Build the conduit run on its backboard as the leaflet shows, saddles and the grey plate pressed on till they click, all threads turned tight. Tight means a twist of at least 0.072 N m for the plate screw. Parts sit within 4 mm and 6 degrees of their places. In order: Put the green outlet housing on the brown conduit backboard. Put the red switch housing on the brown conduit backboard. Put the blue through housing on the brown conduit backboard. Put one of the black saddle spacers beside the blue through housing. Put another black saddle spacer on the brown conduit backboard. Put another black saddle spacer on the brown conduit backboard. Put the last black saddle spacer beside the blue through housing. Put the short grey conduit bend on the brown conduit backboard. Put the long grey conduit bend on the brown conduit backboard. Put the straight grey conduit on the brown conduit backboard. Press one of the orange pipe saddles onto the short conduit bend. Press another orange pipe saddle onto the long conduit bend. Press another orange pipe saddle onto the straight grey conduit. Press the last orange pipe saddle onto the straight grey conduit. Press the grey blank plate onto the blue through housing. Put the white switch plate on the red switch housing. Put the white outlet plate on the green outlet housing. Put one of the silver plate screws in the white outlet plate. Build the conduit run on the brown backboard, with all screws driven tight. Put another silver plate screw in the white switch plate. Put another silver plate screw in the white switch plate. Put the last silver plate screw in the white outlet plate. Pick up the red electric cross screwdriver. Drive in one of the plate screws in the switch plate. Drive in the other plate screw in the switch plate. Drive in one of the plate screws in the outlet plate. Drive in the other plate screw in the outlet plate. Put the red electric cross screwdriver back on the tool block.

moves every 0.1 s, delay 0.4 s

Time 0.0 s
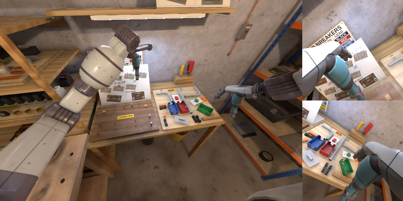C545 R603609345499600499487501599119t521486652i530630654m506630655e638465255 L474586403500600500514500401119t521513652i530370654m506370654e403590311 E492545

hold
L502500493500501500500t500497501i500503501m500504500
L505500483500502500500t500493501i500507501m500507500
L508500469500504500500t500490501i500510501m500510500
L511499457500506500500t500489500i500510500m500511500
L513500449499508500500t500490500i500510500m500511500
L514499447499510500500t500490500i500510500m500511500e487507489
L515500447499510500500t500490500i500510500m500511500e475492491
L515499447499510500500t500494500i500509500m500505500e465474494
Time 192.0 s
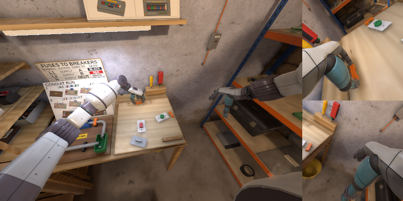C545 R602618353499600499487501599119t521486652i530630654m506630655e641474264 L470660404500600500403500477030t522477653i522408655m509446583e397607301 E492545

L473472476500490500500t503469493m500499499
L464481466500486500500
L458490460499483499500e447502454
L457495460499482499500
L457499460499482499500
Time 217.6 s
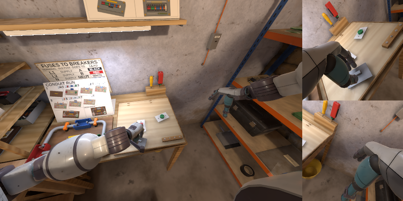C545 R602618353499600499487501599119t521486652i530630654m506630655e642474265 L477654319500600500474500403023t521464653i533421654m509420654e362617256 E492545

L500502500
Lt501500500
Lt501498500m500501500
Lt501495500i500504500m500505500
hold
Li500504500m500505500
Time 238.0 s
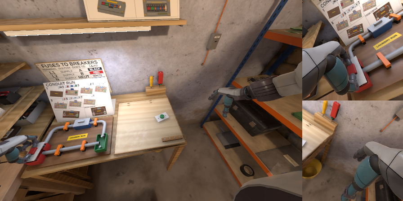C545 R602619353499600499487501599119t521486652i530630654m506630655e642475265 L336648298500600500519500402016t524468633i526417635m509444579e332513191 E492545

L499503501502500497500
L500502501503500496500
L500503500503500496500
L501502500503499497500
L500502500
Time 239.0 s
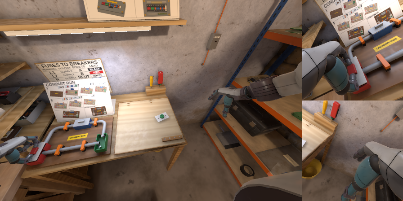C545 R602619353499600499487501599119t521486652i530630654m506630655e642475265 L336649298507600506520505402016t524468633i526417635m509444579e332517188 E492545

L498502501
L498501501498500501500
L499501501499500504500
L501501500498500507500
L502501501499501506500
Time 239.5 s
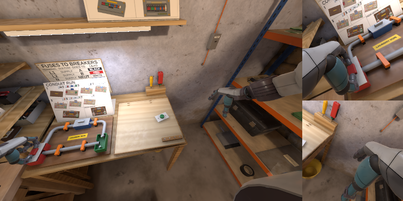C545 R602619353500600499487501599119t521486652i530630654m506630655e642475265 L336650298507600502520501402016t524467633i526417635m509444579e332515192 E492545

L502501500
hold
L501501500
hold
L500500500
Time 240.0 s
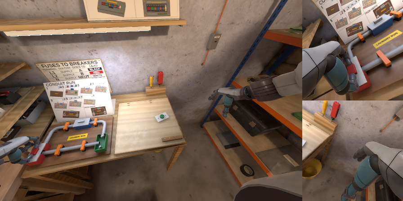C545 R602619353499600499487501599119t521486652i530630654m506630655e642475265 L335651298500600500519500402016t524468633i526417635m509444579e332516192 E492545

hold
Lt501493498i501507498
Lt500499500i500501500
Lt500501500i500499500
hold
Lt500501499i500500499
Lt500502500i500499500
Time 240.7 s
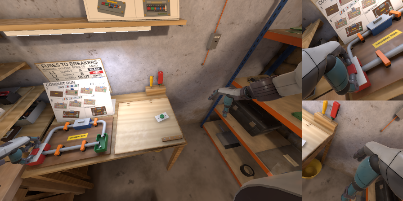C545 R602619353499600499487501599119t521486652i530630654m506630655e642475265 L335651298500600500519500402016t524468633i526417635m509444579e331516192 E492545

Lt500506501i499495500m500500501
Lt500507501i499494500m500501506
Lt500503500i499496500m500500507
Lm500500507
L501494500m500500507
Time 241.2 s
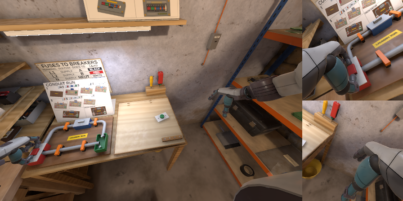C545 R602619353499600499487501599119t521486652i530630654m506630655e642475265 L335651298500600500519500402020t524470633i525414635m509444579e331516192 E492545

L503484501i500501500m500501506
L514477506
L532479512m500500502
L548485518
L554492521m500500501
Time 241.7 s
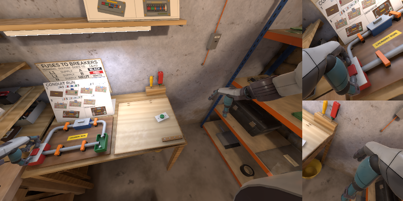C545 R602619353500600499487501599119t521486652i530630654m506630655e642475265 L336650298500600500519500402026t524474634i525409635m509445589e332516192 E492545

L556497522
L556500521
L556500521
L556500521
L557500522
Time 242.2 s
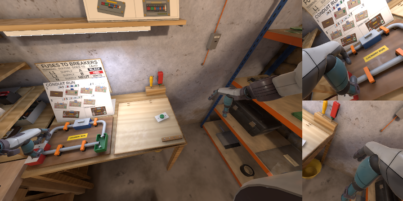C545 R602619353499600499487501599119t521486652i530630654m506630655e641475265 L355642305500600500519500402026t524474634i525410635m509446593e331516193 E492545

L557501522
L557501522
L556501521
L557501521
L557501522e517571544
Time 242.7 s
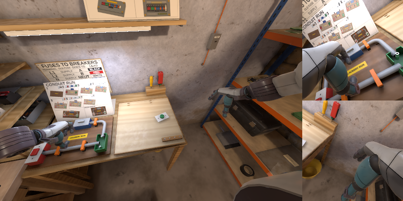C545 R602619353500600499487501599119t521486652i530630654m506630655e641474265 L383642316500600500519500402026t524474634i525410635m509446593e327539201 E492545

L557501522e522568548
L557500522e527563550
L557501521e533560551
L557500521e537554553
L557501520e541548553
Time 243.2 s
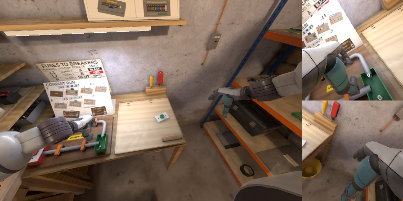C545 R602619353500600499487501599119t521486652i530630654m506630655e642475266 L412642327500600500519500402026t524474634i525410635m509446593e331575219 E492545

L556502521e544543552
L556499522e546536551
L556501521e548531549
L557501521501500501500e550527547
L557500521e551522545
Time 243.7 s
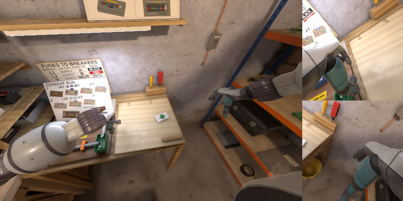C545 R602619353500600499487501599119t521486652i530630654m506630655e641474265 L440643336500600500519499402026t524474634i525410635m509446593e348603244 E492545

L557501520e551518542
L556500521e551515540
L556501521e552512537
L556500521e552508534
L556501521e552505531
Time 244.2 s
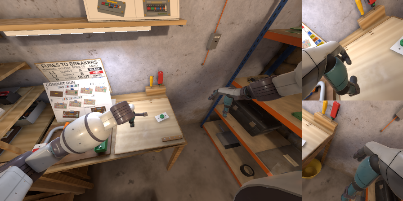C545 R602619353500600499487501599119t521486652i530630654m506630655e641474265 L469643348500600500520500402026t524474634i525410635m509446593e372619269 E492545

L556502521e552503529
L555508520e551504524
L553512519e548503519
L542517516e538503512
L527520510
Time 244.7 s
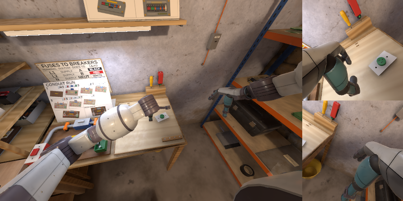C545 R602619353500600499487501599119t521486652i530630654m506630655e642474265 L497643358499600500520500402026t524474634i525410635m509446593e399624288 E492545

L512517504
L503509501
hold
hold
hold
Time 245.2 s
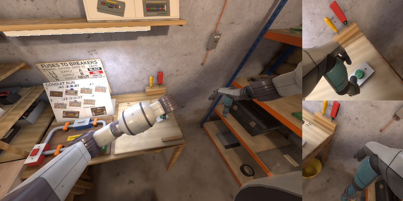C545 R602619353500600499487501599119t521486652i530630654m506630655e641474265 L518651366499600499520500402026t524474634i525410635m509446593e420625296 E492545

L499507500
L498515501500499500500
L498521500
L499521500
L500519500500500499500e497504495
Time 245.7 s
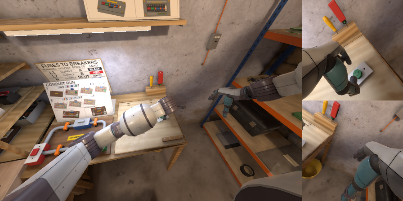C545 R602619353499600499487501599119t521486652i530630654m506630655e642474265 L519652366500600500520500402026t524474634i525410635m509446593e421626295 E492545

L500516500
L500509500
hold
hold
Lt500496500i500503500
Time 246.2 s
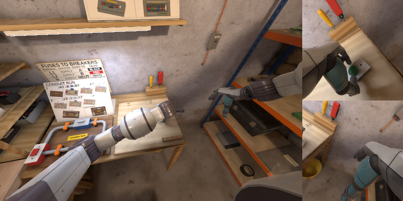C545 R602618353499600499487501599119t521486652i530630654m506630655e642474265 L518662366500600500520500402026t524474634i525410635m509446593e420629292 E492545

Lt500493500i501507500
Lt500490499i501510500
Lt500490500i501507501
Lt500499500i500499500
Lt501500498i501504498m500500498
Lt501495496i501509496m500501496
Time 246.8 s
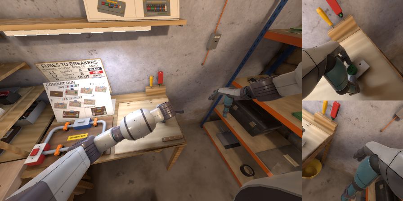C545 R602619353499600499487501599119t521486652i530630654m506630655e642474265 L518663366500600500521500402021t524471634i525413635m509446593e420630292 E492545

Lt501491496i502513495
Lm500500496
Lt501487496i502513495m500500496
Lt501491497i502510497m500500496
Lt500496499i501506499m500500496
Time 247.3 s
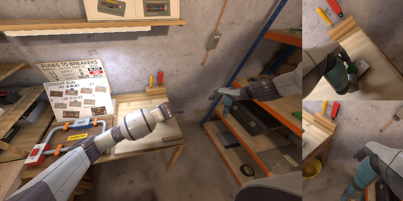C545 R602618353499600499487501599119t521486652i530630654m506630655e642474265 L518663366500600500520500402015t524468633i526419634m509446591e420630292 E492545

Lm500500496
L500498500i501507498m500500496
L500489500m500500496
L498478499500502500500
L488472495500506500500t500495498i501508497m500499498
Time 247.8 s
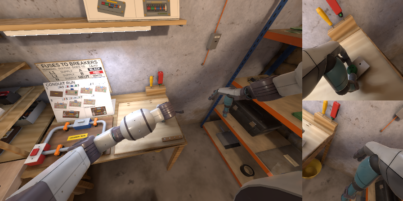C545 R602618353499600499487501599119t521486652i530630654m506630655e642474265 L518663366500600500520500402013t525467633i526419635m509446585e420630292 E492545

L476474488500511500500t500496498i501507497m500498499e466488498
L468481484500516500500t500495498i501508497e452487492
L465487482499519500500t500494497i501509496e446486487
L464494481499521500500t501492497i502511496e445486482
L465496481499521500500t501491496i502512495e444484479
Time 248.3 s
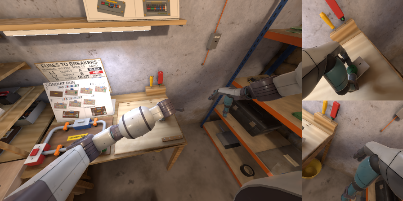C545 R602618353499600499487501599119t521486652i530630654m506630655e641474265 L516656365500600500517500401014t524467633i526419635m509446579e417628293 E492545

L465497481499521499500t501489496i502513495e445482476
L465498481499521499500t501488495i503514494e447480474
L464499481499521499500e448478473
L463499481499521499500e450475473
L463499482499520499500i502514494e452473472
